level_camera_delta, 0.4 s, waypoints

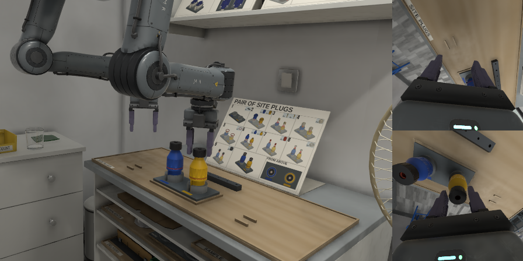R 24 252 946, 0 100 0, 98 0 -21, 48. L -175 237 1163, 0 100 0, 99 0 15, 70. Base. Camera 398, 1 20 98, 100 -6 0

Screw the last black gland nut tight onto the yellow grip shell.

R499500500500500500452 L500500500
